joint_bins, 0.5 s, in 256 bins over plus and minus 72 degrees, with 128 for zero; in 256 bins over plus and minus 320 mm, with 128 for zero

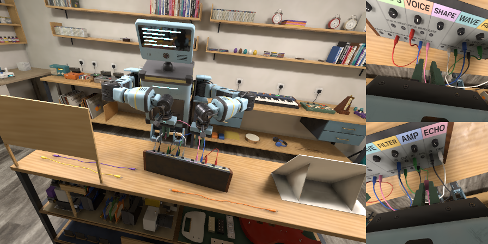R joints 113 5 -92 90 105 -88 -86, 393 57 195, -16 2 -99, -18 -98 1, 11. L joints 114 50 -96 108 101 -93 -133, 426 250 182, -16 2 -99, -18 -98 1, 19. Torso joints 476. Base. Camera 1205 179 719, -88 -4 -47, -8 99 8

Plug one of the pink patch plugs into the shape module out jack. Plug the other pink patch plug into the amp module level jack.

119 127 122 121 120 134 121 0 131 126 131 125 132 123 127 44 128 128 128 128
